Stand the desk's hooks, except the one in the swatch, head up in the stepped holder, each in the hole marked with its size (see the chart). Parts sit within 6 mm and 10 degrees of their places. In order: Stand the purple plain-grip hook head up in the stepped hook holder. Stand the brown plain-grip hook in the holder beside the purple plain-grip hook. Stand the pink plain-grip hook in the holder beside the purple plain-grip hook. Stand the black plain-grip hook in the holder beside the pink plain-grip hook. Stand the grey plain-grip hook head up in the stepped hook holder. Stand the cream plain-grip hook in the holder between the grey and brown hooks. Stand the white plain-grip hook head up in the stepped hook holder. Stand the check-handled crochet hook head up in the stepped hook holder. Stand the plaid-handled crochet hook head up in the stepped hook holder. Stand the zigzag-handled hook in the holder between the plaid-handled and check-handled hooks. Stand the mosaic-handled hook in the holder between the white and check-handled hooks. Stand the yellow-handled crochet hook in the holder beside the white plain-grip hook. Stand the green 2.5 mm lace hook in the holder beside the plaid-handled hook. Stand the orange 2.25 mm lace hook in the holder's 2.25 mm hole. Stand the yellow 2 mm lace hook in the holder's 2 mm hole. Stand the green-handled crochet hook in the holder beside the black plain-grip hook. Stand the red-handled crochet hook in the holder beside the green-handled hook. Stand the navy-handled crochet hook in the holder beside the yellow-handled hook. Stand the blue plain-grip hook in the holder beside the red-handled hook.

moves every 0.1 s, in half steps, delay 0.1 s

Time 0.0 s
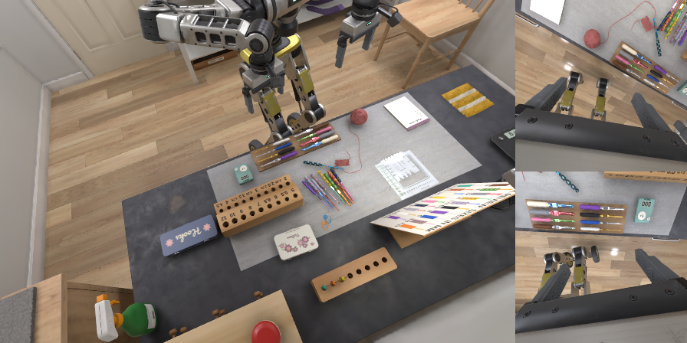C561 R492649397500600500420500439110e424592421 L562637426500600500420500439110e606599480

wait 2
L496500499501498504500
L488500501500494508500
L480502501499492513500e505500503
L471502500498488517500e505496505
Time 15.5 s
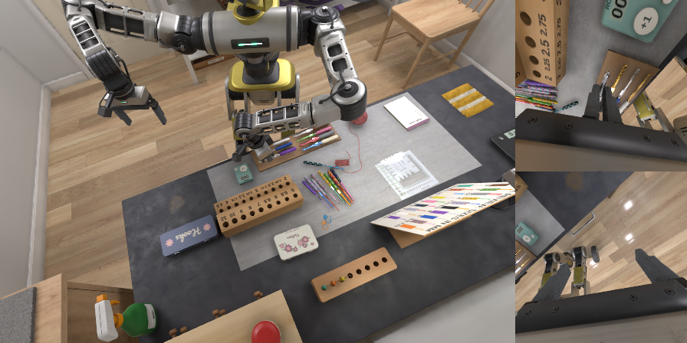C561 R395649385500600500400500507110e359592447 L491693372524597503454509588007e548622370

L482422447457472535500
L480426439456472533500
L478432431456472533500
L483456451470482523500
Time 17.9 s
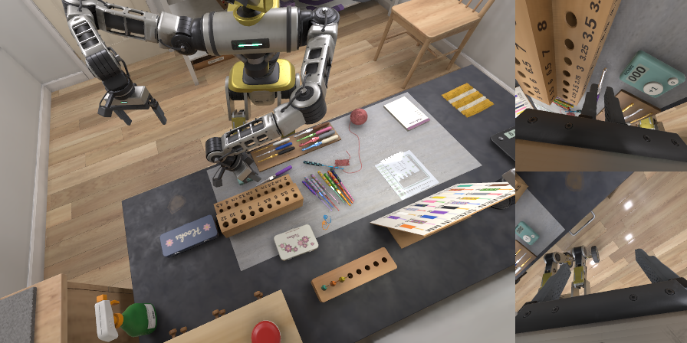C561 R395649385500600500400500507110e359593448 L480697355546589501453524585013e521627372

L515524505
L520532506500502500500e518508498
L520530506e518506498
L522528505e518508498
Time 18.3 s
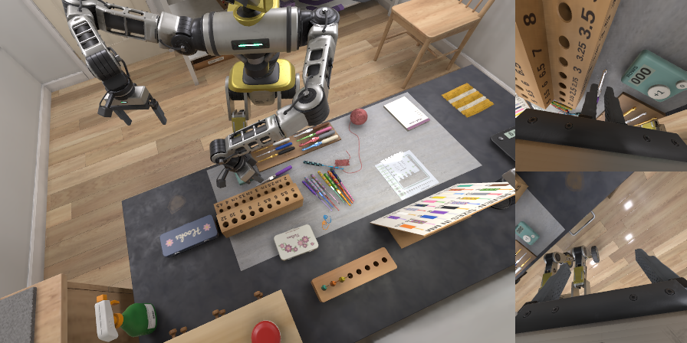C561 R395649385500600500400500507110e359593448 L482701355546589501453524585013e523629371

L520526508
L510518510500506502500
L500508510500512502500
L495502507510512506500
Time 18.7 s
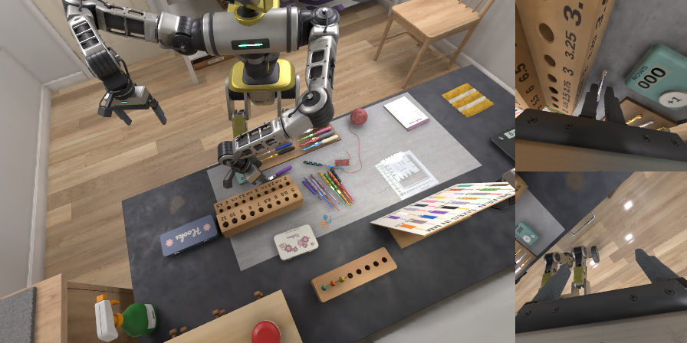C561 R395649385500600500400500507110e359593448 L486707357546589500455524586013e527630371

L497502503521508510500
L500502500530502514500
L500502500530500514500
L500502500518500508500
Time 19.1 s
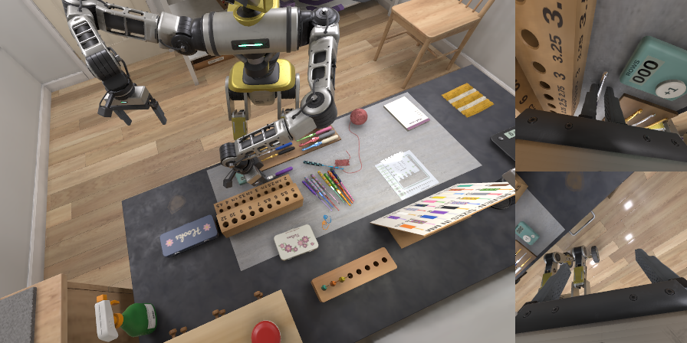C561 R395649385500600500400500507110e359593448 L486707358540591509459509591013e529632371

L500502500507500503487
hold
hold
hold
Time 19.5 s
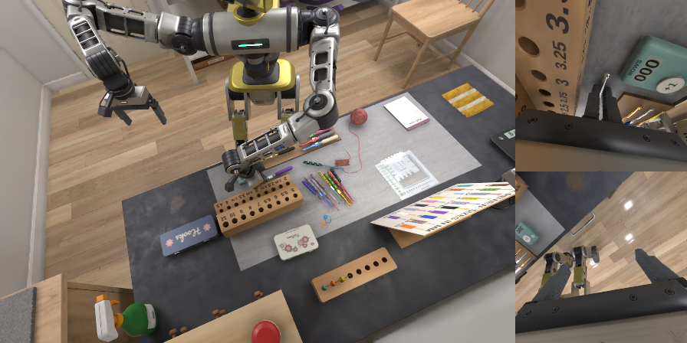C561 R395649385500600500400500507110e359593448 L486708358537591517458500591007e530633371

L500496500
L500478500497498503500
L500456500491496506500
L499434494479486515500e547448491
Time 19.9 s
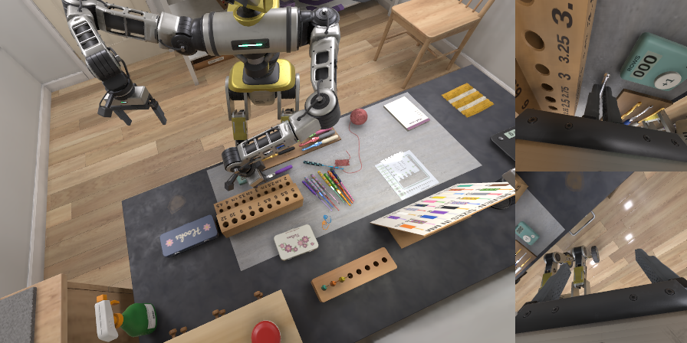C561 R395649385500600500400500507110e359593448 L486705358535592515458501591007e531632370

L495422489465478526500
L492416481458474532500
L490418474456474533500
L488420464456472533500
